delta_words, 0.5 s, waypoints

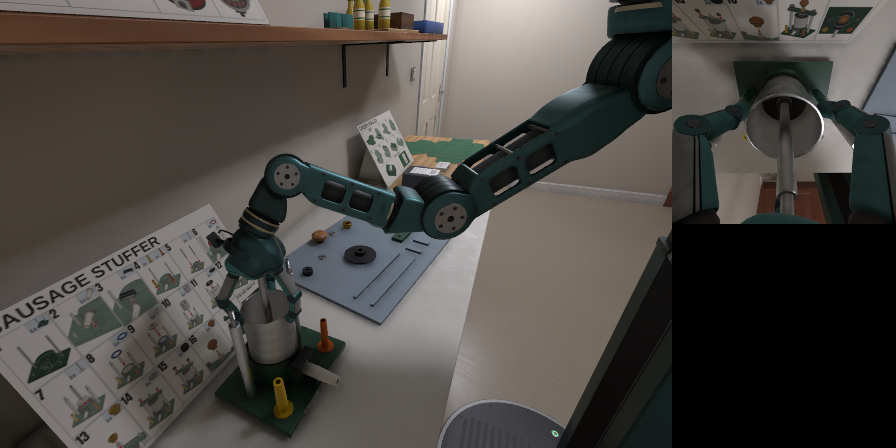R -143 401 442, 1 100 0, 84 -1 54, 84, tips 0 -51 152, 44 25 152, -43 25 152. Base. Camera 1414, -2 47 88, 100 5 0

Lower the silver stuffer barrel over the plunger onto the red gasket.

R down 4 tipaway 0 close 36t500507499i490494498m509496498 B500500499
